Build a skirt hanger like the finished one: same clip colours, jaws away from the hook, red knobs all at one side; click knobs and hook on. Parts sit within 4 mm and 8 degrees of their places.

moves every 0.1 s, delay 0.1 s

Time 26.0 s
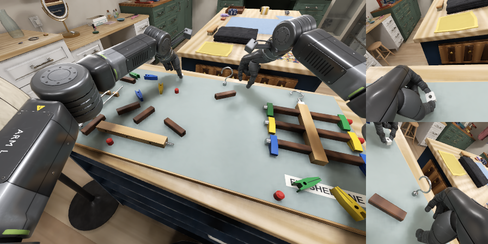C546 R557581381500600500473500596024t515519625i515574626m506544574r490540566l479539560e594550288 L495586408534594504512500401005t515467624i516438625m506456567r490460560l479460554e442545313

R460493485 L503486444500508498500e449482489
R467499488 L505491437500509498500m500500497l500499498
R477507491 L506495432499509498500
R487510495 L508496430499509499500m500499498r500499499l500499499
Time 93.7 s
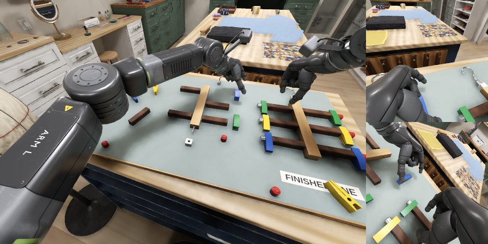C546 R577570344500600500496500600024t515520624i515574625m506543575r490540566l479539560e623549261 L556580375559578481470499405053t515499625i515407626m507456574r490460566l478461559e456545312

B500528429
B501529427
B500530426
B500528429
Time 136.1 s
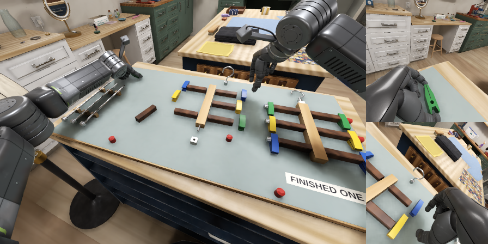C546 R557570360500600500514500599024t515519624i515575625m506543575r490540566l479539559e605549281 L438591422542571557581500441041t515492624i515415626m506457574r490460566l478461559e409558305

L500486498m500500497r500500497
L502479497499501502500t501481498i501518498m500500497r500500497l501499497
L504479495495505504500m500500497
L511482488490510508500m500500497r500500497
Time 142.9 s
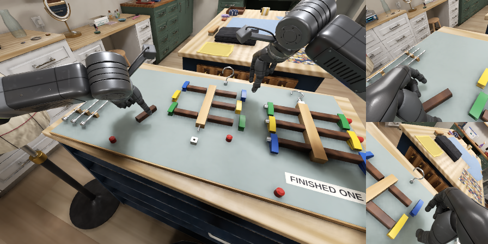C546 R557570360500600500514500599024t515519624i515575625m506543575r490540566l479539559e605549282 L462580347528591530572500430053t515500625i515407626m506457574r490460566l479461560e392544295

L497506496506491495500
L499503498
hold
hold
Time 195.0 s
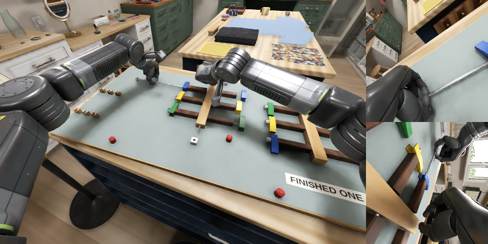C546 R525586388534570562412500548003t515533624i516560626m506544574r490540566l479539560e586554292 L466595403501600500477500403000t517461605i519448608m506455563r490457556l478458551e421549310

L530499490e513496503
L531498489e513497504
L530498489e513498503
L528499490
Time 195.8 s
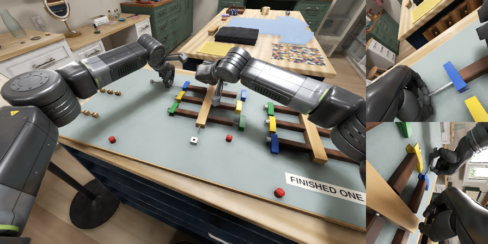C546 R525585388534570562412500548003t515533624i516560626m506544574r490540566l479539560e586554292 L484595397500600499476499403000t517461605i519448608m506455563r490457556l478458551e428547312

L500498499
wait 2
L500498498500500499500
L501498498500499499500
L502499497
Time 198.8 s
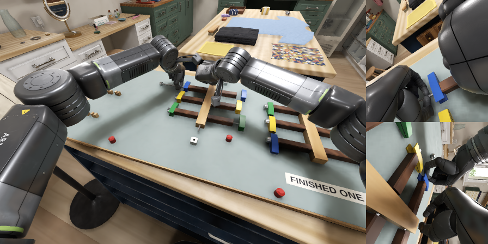C546 R525585388534571562412500548003t515533624i516560626m506544574r490540566l479539560e586554292 L495595394503600499477500403000t517463606i519448608m507455563r490457556l478458551e433547313

L499497498500500498500t500502500i500498500
L496488499t500506500i499493500m500501502r500501501l500501501e498494499
L490480501500501500500t500507500i498490499m500501505r500502504e497489498
L470479504500503500500t501505501i499492500m500502507r500501503l500501504
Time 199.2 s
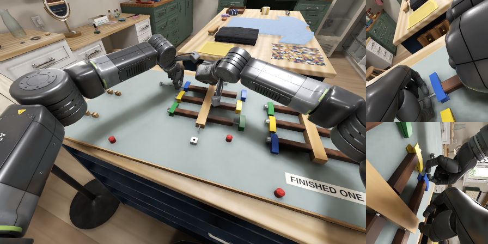C546 R525585388534571562412500548003t515533624i516560626m506544574r490540566l479539560e586554292 L494593394505600499477500403003t517467606i519443608m507455564r490458557l478459551e432547312

L450489506500504500500t501501501m500501507r500501507l501503505
L439501508500505500500i500499500m500500506r500501505l501502506
L444509507500505500500r500501505l501501504
L459515505l500499503
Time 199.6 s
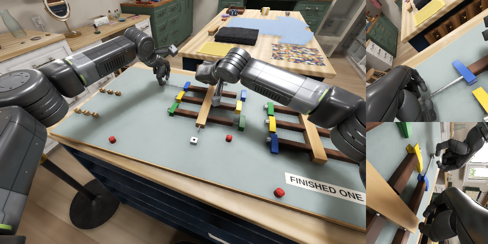C546 R525585388534570562412500548003t515533624i516560626m506544574r490540566l479539560e586554293 L476590397505600499472500404008t518469607i518437608m507457573r490460564l479461557e422546310

L478516502500502500500m500500501r500500502l500500502
L497511498e497504498
L510504495
L520498492
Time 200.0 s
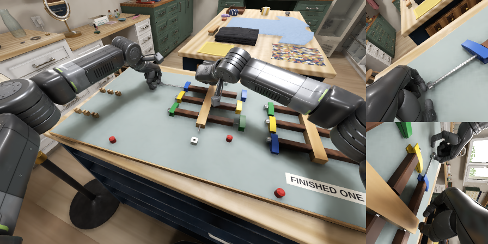C546 R525585388534571562412500548003t515533624i516560626m506544574r490540566l479539560e586554292 L468596398505600498469500405008t518469607i518436608m507456574r490460566l478461559e416550308

L526498491
L528498490
L528499490
L528499490
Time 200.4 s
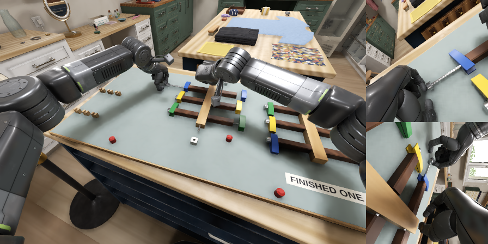C546 R525585388534570562412500548003t515533624i516560626m506544574r490540566l479539560e586554292 L478595395505600498469500405008t518469607i518436608m507457574r490460566l478461559e419549309

L528499489
L527499490e513497503
L524498491e513496503
L521498492e513496503
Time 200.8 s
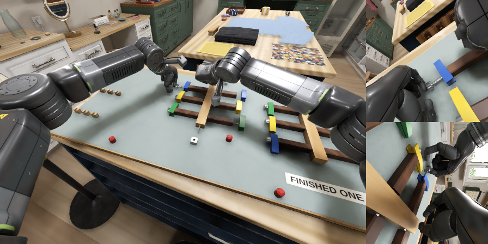C546 R525585388534570562412500548003t515533624i516560626m506544574r490540566l479539560e586554292 L488595391505600498470500405008t518469607i518436608m507457574r490460566l478461559e423548310

L516498494
L509499496
L503499498
hold
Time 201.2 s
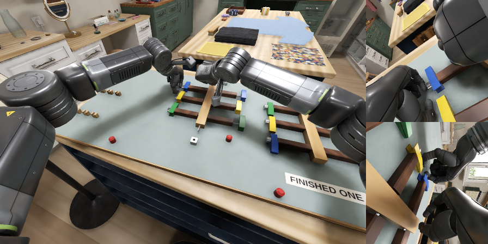C546 R525585388534571562412500548003t515533624i516560626m506544574r490540566l479539560e586554293 L493595390505600498470500405008t518469607i518436608m507457574r490460566l478461559e426547311

hold
Rt500495500i499505500 L500489499
Rt500489500i499511500 L500479496
Rt500488500i499512500 L496471485
R501497498i500509500 L490473469
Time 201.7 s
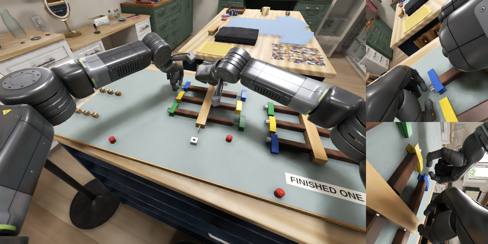C546 R525585388534571562412500548013t515527624i515567626m506544574r490540566l479539560e586554292 L493591389505600498469500405008t518469607i518436608m507456574r490460566l478461559e426546311

R501493493500502500500 L482481452
R501489486501503500500 L478491440e451491480
R501487473502504499500 L478502437500501499500e451495477
R503488461503506498500 L479508440
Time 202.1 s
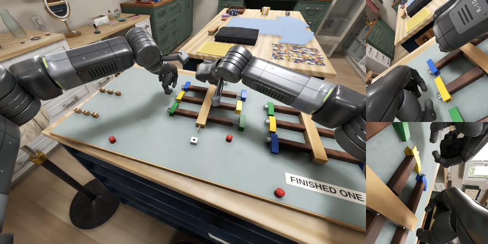C546 R526583385536570562414500550022t515521624i515573626m506543574r490540566l479539560e587553292 L487585371505600499470501405008t518469607i518436608m507456574r490460566l478461559e412541306

R505490449503507498500 L483515449
R506492441503508498500e522494488 L488519461
R507494436503508498500e520493488 L494521477
R506496435503509497500e516493490 L499520489
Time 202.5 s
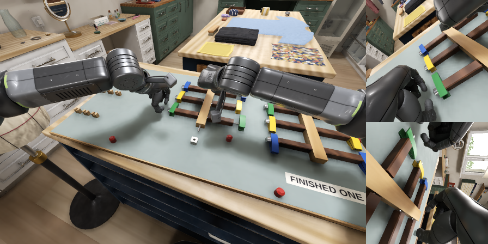C546 R528579366543566561418499558023t515521624i515573626m506543574r490540566l479539560e596552288 L480591353506600500469502405008t518469607i518436608m507456574r490460566l478461559e398543298

R506498435503509497500e511496493 L501513496
R506499436503509497500e506496496
R506501440502508497500e501497499 L501499499
R505502445502508497500e498496502
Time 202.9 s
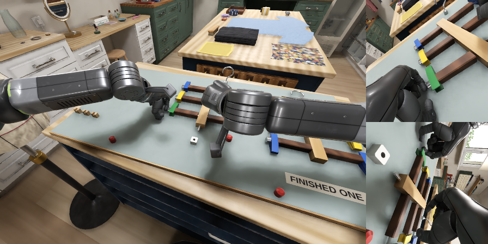C546 R530579341552562559425499566023t515521624i515573626m506543574r490540566l479539560e601550285 L480595352506600499469501405008t518469607i518436608m507456574r490460566l478461559e396545298

R504505453501507497500
R503506461501506497500
R503509472501505498500
R502509481501504498500
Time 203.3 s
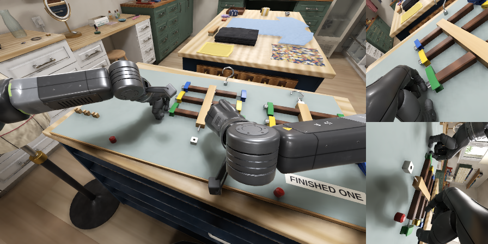C546 R532581324558559556431499572023t515521624i515573626m506543574r490540566l479539560e599549286 L480595352506600499469501405008t518469607i518436608m507456574r490460566l478461559e397545298

R501507490500503499500
hold
hold
hold
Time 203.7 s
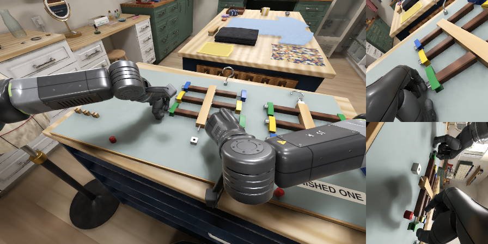C546 R532583321561558555433500575023t515521624i515573626m506543574r490540566l479539560e597551287 L480595352506600499469501405008t518469607i518436608m507456574r490460566l478461559e397545298

R501506499t500504500i500497500
R501513499t500506500i500495500
R501518499500499500500t500506500i500495500
R500517499t500505500i500494500
R500514499t500504500i500494500
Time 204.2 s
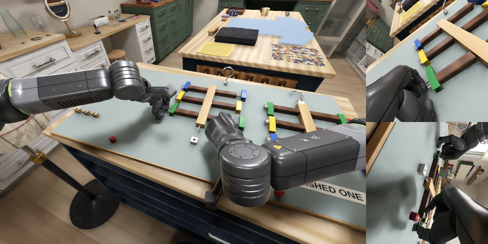C546 R532587321561558555433500574016t515526624i515569626m506543574r490540566l479539560e597554287 L480595352506600499469501405008t518469607i518436608m507456574r490460566l478461559e397545298

R500510498t500504500i500494500
Rt500504500i500494500
Rt500504500i500494500
Rt500504500i501494500
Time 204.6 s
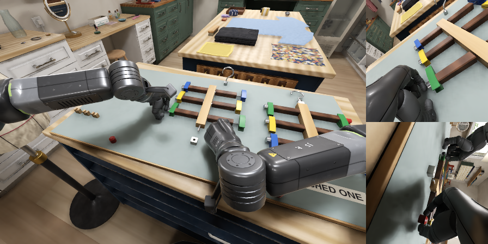C546 R532592320560558555433500574007t515530624i515563626m506543574r490540566l479539560e597556287 L480595352506600499469501405008t518469607i518436608m507456574r490460566l478461559e397545298

Rt500503499i501495499
Rt501510497i502490496m500500498r500500498l500500498
Rt501516494i502484493m500500497r500500497
Rt502518494m500500497l501500497
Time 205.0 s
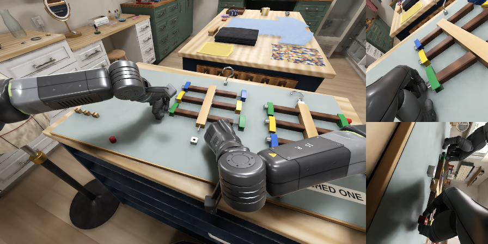C546 R532592320560558555433500574005t515531625i516560626m506543574r490540566l479539559e597556287 L480595352506600499469501405008t518469607i518436608m507456574r490460566l478461559e397545298

R500494499t502518494i503484494m500500497r500500497
R500484499m500500497r500500497l501500498
R501477500498502503500m500500497r500500497l500500498e501485499
R503476502495506506500m500500497r500500497l500500498
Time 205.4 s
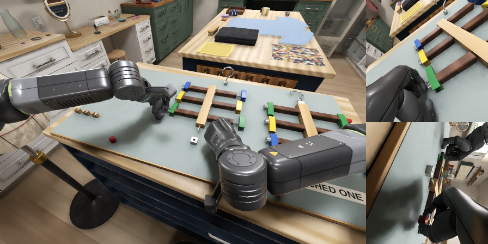C546 R532590320560558555433500574004t515532624i517559625m506544570r490540562l479539556e597555287 L480595352506600499469501405008t518469607i518436608m507456574r490460566l478461559e396545298

R507479505490511512500
R512482508487516519500m500500497r500501497l500501498
R517486510485520524500e517494488
R520489512485522527500m500500497l500501498e521494485
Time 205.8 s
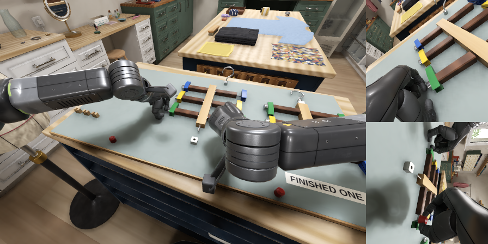C546 R534582322557572540443500582004t515532624i517559625m506544566r491540559l479540554e599552286 L480595352506600499469501405008t518469607i518436608m507456574r490460566l478461559e397545298

R521491512487522528500t503518494m500501498r499501498l500501498e523500483
R522494512489522529500
R523497512492522529500
R523500511494522530500m500501499r500502499
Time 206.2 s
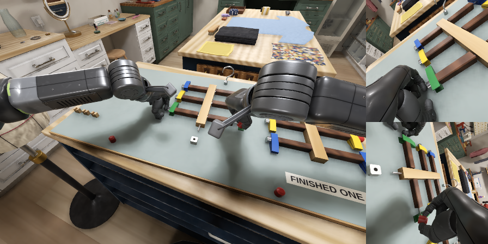C546 R541579325533594511469500595004t515532624i517559625m507545564r490542556l478541551e608551279 L480595352506600499469501405008t518469607i518436608m507456574r490460566l478461559e396545298

R523502510496522530500
R523504509498522531500
R523507509501522530500
R522510508503522530500
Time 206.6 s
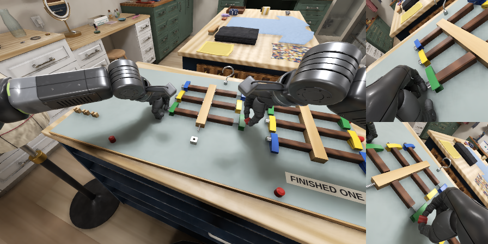C546 R548580329494600500499500600005t515532624i517559625m507546563r490543556l478541551e617559270 L480595352506600499469501405008t518469607i518436608m507456574r490460566l478461559e396545298

R518513506504519527500
R513514503505516523500
R508516501504512516500
R504516500503507509500
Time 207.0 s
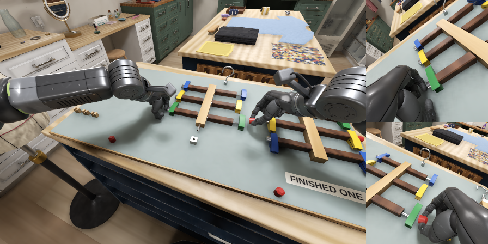C546 R554585333460591510525500597005t515532624i517559625m507546563r490543556l478541551e625568256 L480595352506600499469501405008t518469607i518436608m507456574r490460566l478461559e396545298

R501513500
Rt504518494
R499501499
hold
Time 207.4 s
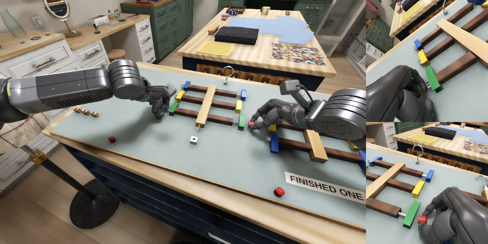C546 R555590333454587515531500595005t515532624i517559625m507546563r490543556l478541551e627572252 L480595352506600499469501405008t518469607i518436608m507456574r490460566l478461559e396545298

hold
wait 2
R498499499
hold
hold
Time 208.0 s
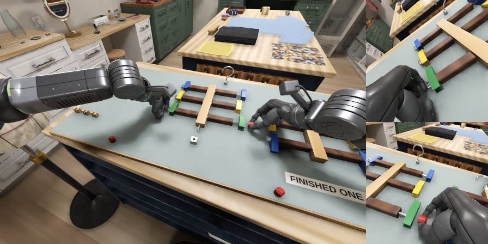C546 R555590333454587515531500595005t516532624i517559625m507546563r490543556l478541551e627572252 L480595352506600499469501405008t518469607i518436608m507456574r490460566l478461559e396545298

hold
R498500499500500502500
R496501499501501503500
R496501499501501503500
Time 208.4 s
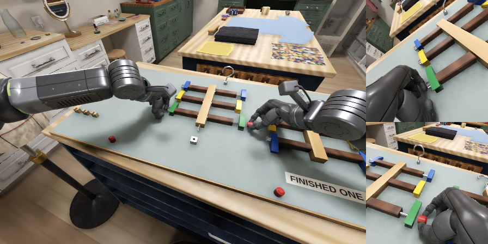C546 R554590333453587515531500595005t516532624i517559625m507546563r490543556l478541551e627572252 L480595352506600499469501405008t518469607i518436608m507456574r490460566l478461559e396545298

R495500499
R494499501
R493499501
R493499502501500503500
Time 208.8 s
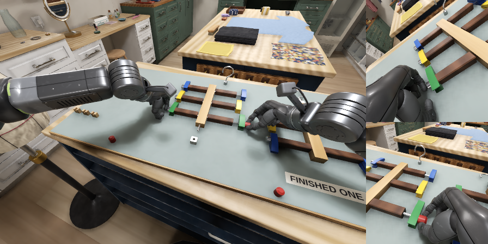C546 R552591334451586516532500595005t516532624i517559625m507546563r490543556l478541551e626573253 L480595352506600499469501405008t518469607i518436608m507456574r490460566l478461559e396545298

R492500501502500505500
R493500501
R494499501501500502500
R495499501
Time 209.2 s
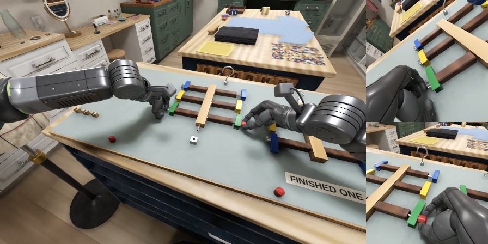C546 R549591334447583518532500595005t516532624i517559625m507546563r490543556l478541551e625574253 L480595352506600499469501405008t518469607i518436608m507456574r490460566l478461559e396545298

hold
R498499499
R499499499
hold
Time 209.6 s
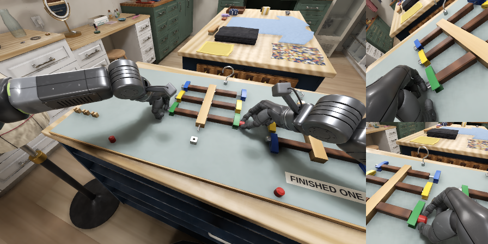C546 R548591335447583518532500595005t516532624i517559625m507546563r490543556l478541551e625575254 L480595352506600499469501405008t518469607i518436608m507456574r490460566l478461559e396545298

hold
R499499499500500499500t501509498i500492498 L500499500
Rt500501500i500499500 L501499500499499501500
R499498499499500498500t500499500i500501500
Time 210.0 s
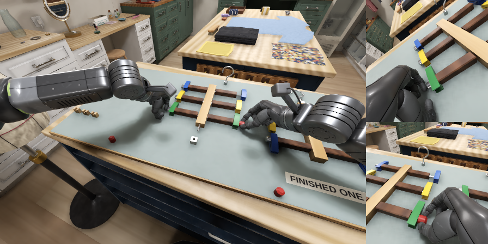C546 R548591335447583518532500595006t516532624i516560626m507546563r490543556l478541551e625575255 L480595352506600499469501405008t518469607i518436608m507456574r490460566l478461559e396545298

Rt500498500i501501500 L501499499
R500498500499500498500t500498499i500502499
R500499499500499498500t500498500
R502499499499499495500i500502500
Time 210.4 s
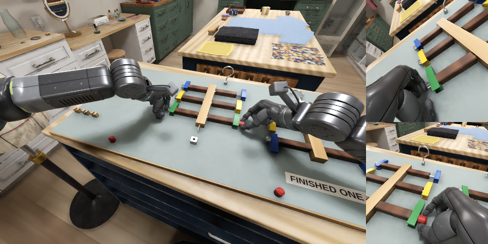C546 R548591335449585517532500595009t516529624i517562625m507546563r490543556l478541551e624575256 L481595352505600498470499405008t518469607i518436608m507456574r490460566l478461559e397545298

R506499497498500492500i500502500m500499504r500499502l500499502
R507498495497500490500t499500500i499502500m500499506r500498506l500498505
R507498492496500489500r500499504l500499504
R503498489496499489500i499501500m500500504r500497504
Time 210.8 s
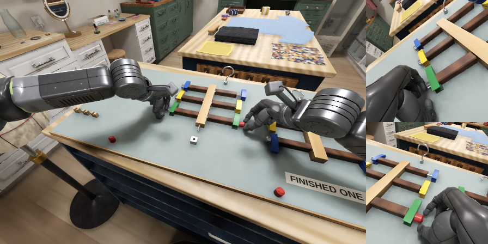C546 R550591334458590514531500595011t516528624i516564625m507544567r490541559l478540554e624573257 L481595352505600498470499405008t518469607i518436608m507456574r490460566l478461559e397545298

R499498487497499490500r500498504l501499503
R496498489498499492500m500500502
R496498492498500495500m500500502l501499503
Rm500500502r500500502
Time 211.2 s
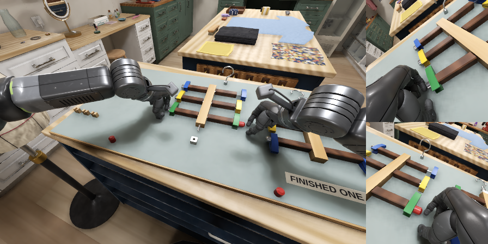C546 R551591330469595510530500595011t515528624i516565625m507544570r490539564l479539558e622570260 L481595352505600498470500405008t518469607i518436608m507456574r490460566l478461559e397545298

R499499498500500499500m500500502
R500499499m500500502r500501501l500500501
Rr500501501
Rm500500502
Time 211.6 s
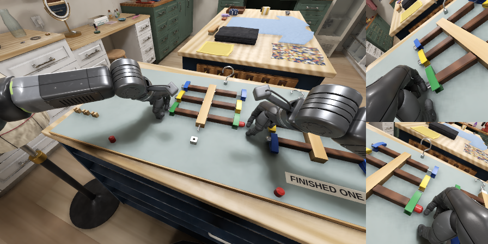C546 R550591329471595510530500595011t515528624i516565625m507544573r490540566l479539559e622570262 L481595352505600498470499405008t518469607i518436608m507456574r490460566l478461559e397545298

hold
R498499500 L500499499501501499500
R496499500 L501499498
R493499501500501500500 L503499498
R491499501 L505499497
R490499500 L507499496
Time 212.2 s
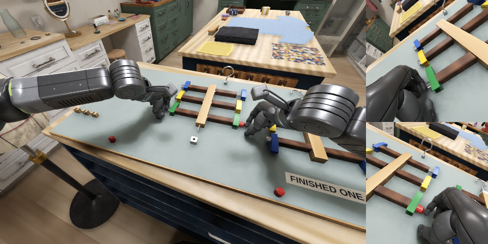C546 R549591329471595510531500595011t515528624i516565625m507544574r490540566l479539559e621570263 L481595352506600499469501405008t518469607i518436608m507456574r490460566l478461559e397545298

R489499500m499499500 L509499495
R487498500 L511499494
R486499501i500499500 L513499493
R486499501 L514499493
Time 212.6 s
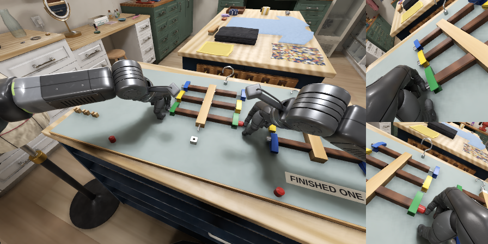C546 R548591330472596510533500594012t515528624i515567625m506544574r490540566l479539559e619571265 L482595352505600499471501404009t518469607i517435608m507456574r490460566l478461559e398545299

R486499500i501496500 L514499492
R486499500 Li501504499
R488499500i502493499 L512499493
R492499500i502491499 L509500495i501505498
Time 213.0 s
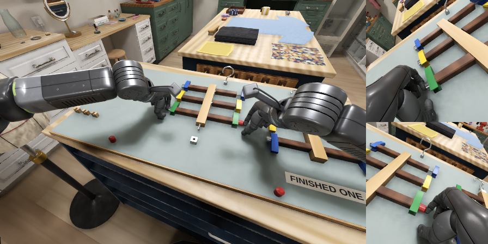C546 R548591330473596510535500594013t515528624i514570626m506543574r490540566l479539559e618571266 L482595352505600499473501404009t518469607i517433609m507456574r490460566l478461559e398545299

R496499499i502490499 L505500497i501506498
R499499498i502490498 L502500498i501506497
R502499497 L499499499
R505499497 L496499500
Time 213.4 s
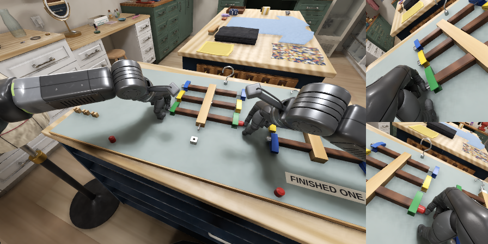C546 R548591330472595510533500594011t515528624i515565626m506543574r490540566l479539559e619571265 L482595352506600499471501404008t518469607i518437608m507456574r490460566l478461559e397545298

R505499497500498501500 L495499500
R503499498 L496499500
Ri499503501 Li500498501
Ri499505501 Li500497502
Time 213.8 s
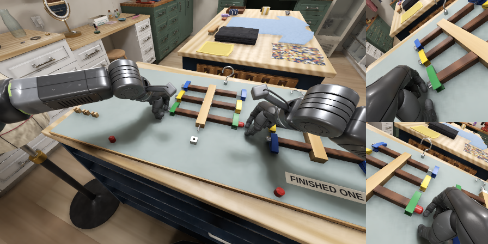C546 R550591329471595509531500595008t515528624i516560624m506543574r490540566l479539559e621571263 L480595352506600499469501405006t518469607i518440606m507456574r490460566l478461559e396546298

hold
R500498499t500498500i500505500 L500497499
R500490499t500492500i500509500 L500489499e502493500
R500482499500499500500 L501480501e503488500
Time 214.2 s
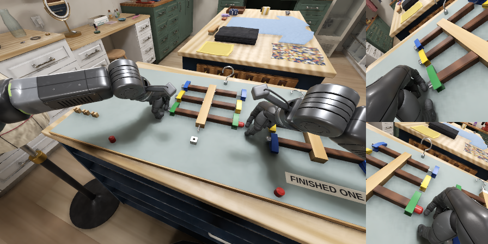C546 R550591329470595509531500595011t515528624i516565625m506543574r490540566l479539559e621571262 L480595352506600499469500405007t518469607i518437608m507456574r490460566l478461559e396545298

R500480498500495498500i499506500 L504473513
R500484496499489495500 L509473528
R500487494499480492500 L515482547
R500489490499473489500 L519492558500499501500
